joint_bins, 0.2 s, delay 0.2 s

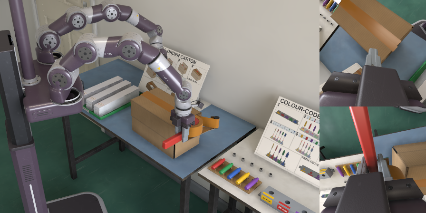R joints 27 44 29 66 -1 41 132, 486 -407 980, -1 -1 -100, -37 93 -1, 26. L joints 0 61 12 56 -138 -70 27, 564 49 1037, -16 -62 -77, -77 56 -29, 0. Torso joints 833. Base. Camera -119 -1647 2014, 32 78 -54, 93 -37 0

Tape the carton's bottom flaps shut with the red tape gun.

128 131 126 125 128 130 128 0 127 131 126 125 127 127 130 1 128 134 119 134
